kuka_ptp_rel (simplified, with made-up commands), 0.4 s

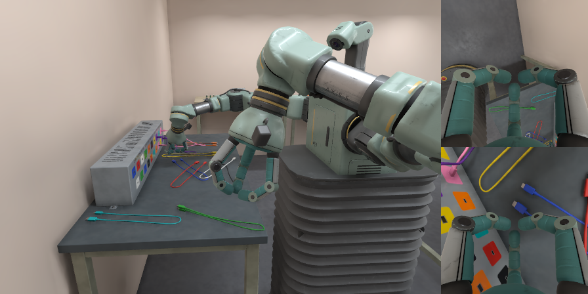R joints 94 44 -104 71 -147 100 67, 638 -465 67, 22 -49 -84, -34 77 -54, 13, tips 0 -14 132, 12 7 132, -13 7 133. L joints 132 73 -101 120 -129 125 21, 420 409 269, 36 13 -93, 87 32 38, 12, tips 0 14 132, 12 -7 132, -12 -7 133. Torso joints 277. Base. Camera 459 829 487, -4 -95 -30, -100 4 -2

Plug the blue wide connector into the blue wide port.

R: PTP_REL {A1 -1.86, A2 -0.21, A3 0.31, A4 -0.54, A5 -0.22, A6 -1.61, A7 0.82}
R: GRIP(13.0)
L: GRIP(12.7)
